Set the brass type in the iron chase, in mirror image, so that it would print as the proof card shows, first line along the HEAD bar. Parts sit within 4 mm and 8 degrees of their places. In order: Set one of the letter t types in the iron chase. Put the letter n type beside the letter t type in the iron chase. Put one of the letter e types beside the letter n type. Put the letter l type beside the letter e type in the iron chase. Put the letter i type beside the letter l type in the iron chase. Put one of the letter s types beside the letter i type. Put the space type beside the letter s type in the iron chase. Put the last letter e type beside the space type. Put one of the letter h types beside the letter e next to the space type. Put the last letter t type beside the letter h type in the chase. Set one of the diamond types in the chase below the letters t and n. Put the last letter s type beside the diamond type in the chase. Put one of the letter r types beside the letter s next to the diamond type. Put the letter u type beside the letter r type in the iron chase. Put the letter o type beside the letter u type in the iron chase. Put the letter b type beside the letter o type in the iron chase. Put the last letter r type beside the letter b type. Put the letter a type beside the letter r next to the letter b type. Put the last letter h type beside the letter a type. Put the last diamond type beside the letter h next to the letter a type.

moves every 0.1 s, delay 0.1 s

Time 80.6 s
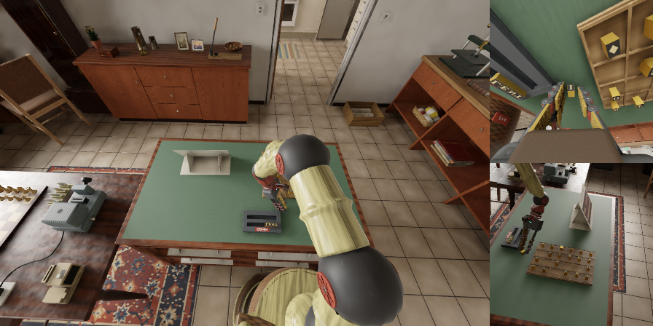C554 R553730346545587480540500592029e536582305

R500498499500500500480
hold
hold
R501499499
hold
hold
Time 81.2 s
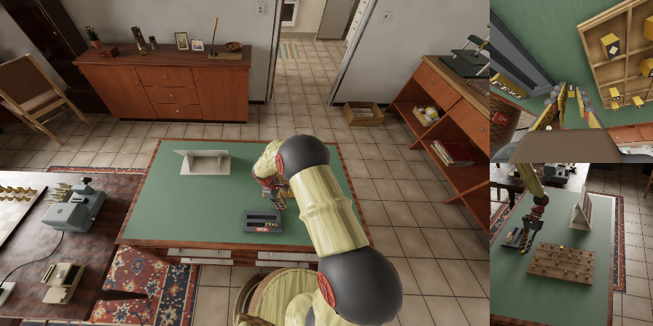C554 R553730346546587480540500592015e536582305

hold
hold
R501498499500500500494
hold
hold
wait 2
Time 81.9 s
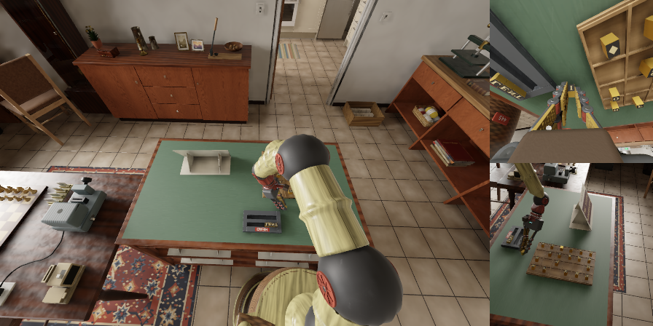C554 R553730346546587480540500592014e536582305

hold
R500493499
R500488499
R501482499501500501500
R502479498501500503500
R503481497505500511500
